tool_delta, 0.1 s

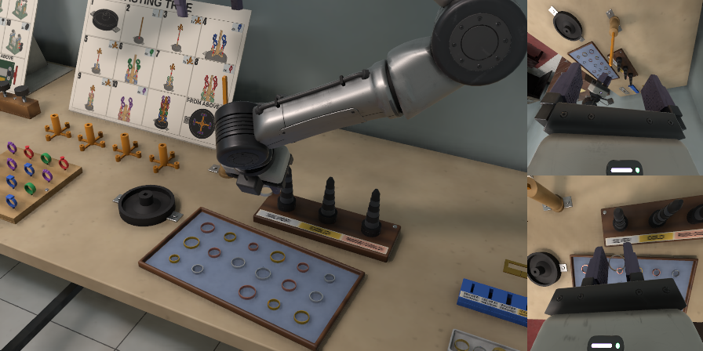R 8 551 777, 22 81 54, 93 0 -37, 27. L -98 350 1042, 10 96 -25, 92 0 38, 94. Base. Camera 670, 0 57 82, 100 0 0

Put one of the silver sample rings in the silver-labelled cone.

R543507516500500500497 L500500500 B500500500
